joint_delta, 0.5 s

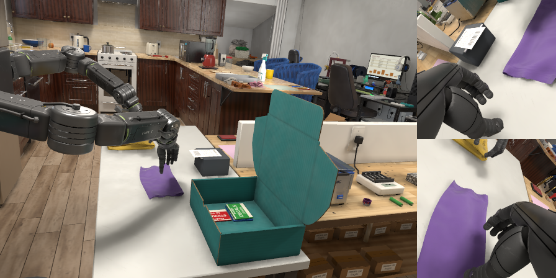R joints 81 28 -90 71 105 -51 -36, 601 -54 870, 0 0 -100, 32 95 0, 60, tips 12 3 105, 18 76 106, 3 75 105, -11 76 102, -23 78 91. L joints 100 53 -118 102 70 -36 36, 568 212 872, 0 0 -100, -91 42 0, 30, tips 12 -18 104, 18 -61 106, 3 -60 106, -11 -61 102, -23 -63 92. Torso joints 672. Base. Camera 432 -1029 1302, 30 90 -31, 96 -28 9

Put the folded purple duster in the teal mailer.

R459394518368564445297494t500507500i500497500m500498500r500500500l500500500 L499500500500498501501501t500500500i500500500m500500500r500500500l500501500 T501 B500500500
